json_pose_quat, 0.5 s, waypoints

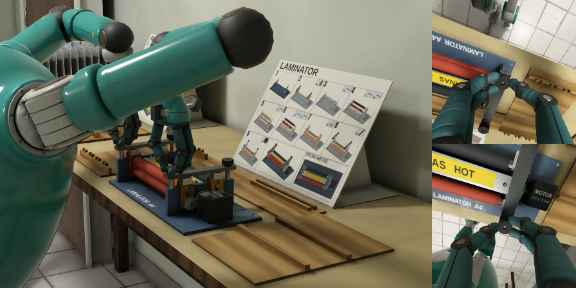R 342 -117 913, 0 0 -100, 32 -95 0, 14, tips 0 -17 146, 12 15 146, -12 15 146. L 345 152 913, 0 0 -100, -29 96 0, 14, tips 0 17 145, 12 -16 146, -12 -14 146. Base. Camera -274 -1378 1308, 48 84 -24, 87 -50 0
{"right": {"position": [0.342, -0.117, 0.913], "rotation": [0.001, -0.987, -0.162, -0.001], "gripper": 0.014, "thumb": [0.000, -0.017, 0.146], "index": [0.012, 0.015, 0.146], "middle": [-0.012, 0.015, 0.146]}, "left": {"position": [0.345, 0.152, 0.913], "rotation": [0.002, -0.146, 0.989, -0.001], "gripper": 0.014, "thumb": [0.000, 0.017, 0.145], "index": [0.012, -0.016, 0.146], "middle": [-0.012, -0.014, 0.146]}, "base": [0.000, 0.000, 0.000]}

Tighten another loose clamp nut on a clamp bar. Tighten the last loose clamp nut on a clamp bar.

{"right": {"position": [0.341, -0.118, 0.913], "rotation": [0.000, -0.901, -0.435, -0.001], "gripper": 0.028, "thumb": [0.000, -0.024, 0.145], "index": [0.012, 0.022, 0.146], "middle": [-0.012, 0.023, 0.146]}, "left": {"position": [0.344, 0.149, 0.913], "rotation": [0.002, -0.417, 0.909, 0.000], "gripper": 0.028, "thumb": [0.000, 0.024, 0.146], "index": [0.012, -0.023, 0.146], "middle": [-0.012, -0.022, 0.146]}}
